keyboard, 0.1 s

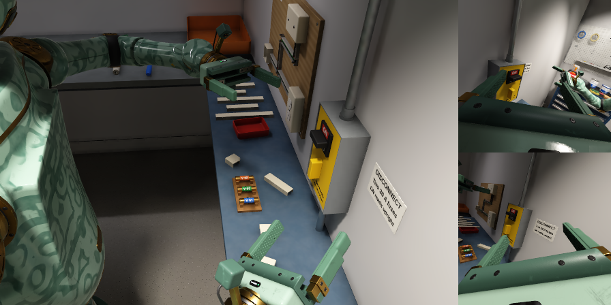R 115 412 338, 61 -20 77, 61 -50 -62, 110. L 55 347 668, 61 -4 -79, -79 -6 -61, 110. Base. Camera 700, 1 61 79, 100 -1 0

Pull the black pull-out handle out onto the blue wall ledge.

R> d4 f11 w1 i3 e2 x40 L> d6 f6 s4 k1 q2 x40
